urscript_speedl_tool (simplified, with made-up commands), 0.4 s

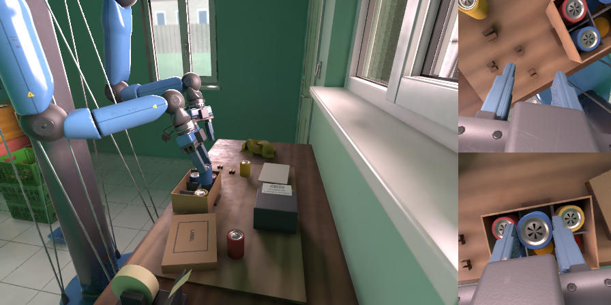R -86 340 716, 39 91 -8, -20 0 -98, 42. L -98 313 893, 21 94 -27, -79 0 -62, 46. Base. Camera 1282, 0 38 92, 100 1 0

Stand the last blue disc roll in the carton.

right: speedl(in_tool([-0.047, -0.001, 0.106, 0.02, 0.01, -0.01]), a=5)
right: rq_move(164)
left: speedl(in_tool([0.000, 0.000, 0.000, 0.00, 0.00, 0.00]), a=5)
left: rq_move(129)
set_base([0.000, 0.000, 0.000])
